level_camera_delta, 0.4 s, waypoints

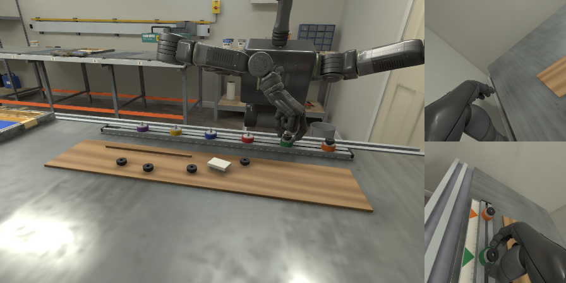R 236 291 681, 0 100 0, 80 0 -60, 30, tips 15 24 124, 23 70 126, 6 69 125, -10 41 66, -21 39 60. L 563 4 580, 0 100 0, 20 0 98, 96, tips 15 12 123, 21 -106 124, 4 -106 125, -13 -107 122, -28 -104 102. Base. Camera 337, 1 42 91, 100 -2 0

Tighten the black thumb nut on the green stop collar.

R501500500500500500494t500505500i500494500m500496500r500500499l499501499 L500500500500500500500 B500500500
